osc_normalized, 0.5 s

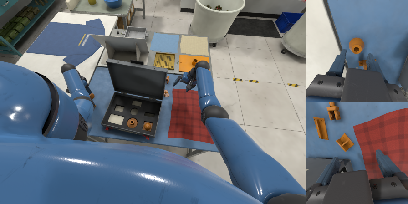R 640 11 137, -4 34 -94, 11 -93 -34, 94. L 408 654 84, 0 0 -100, -14 -99 0, 53. Base. Camera 91 22 888, 44 16 -89, 34 -94 0

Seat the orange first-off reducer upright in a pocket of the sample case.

[0.000, 0.000, 0.000, 0.000, 0.000, 0.000, -1.00, -0.001, 0.009, -0.116, 0.000, 0.000, 0.000, -0.14, 0.000, 0.000, 0.000]
